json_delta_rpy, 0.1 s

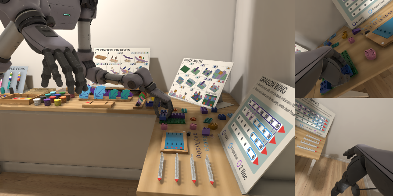R 451 -330 308, 0 0 -100, 100 0 0, 96, tips 15 -12 123, 26 105 124, 5 106 125, -16 106 122, -40 102 103. L 406 325 33, 2 -1 -100, -92 -38 -1, 25, tips 14 -26 124, 22 -66 125, 5 -67 125, -12 -42 56, -28 -40 51. Base. Camera 888 -720 414, -46 85 -25, 88 48 -1

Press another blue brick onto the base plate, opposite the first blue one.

{"left": {"position": {"x": -0.2, "y": 0.3, "z": -0.8}, "grip": 0.11}}
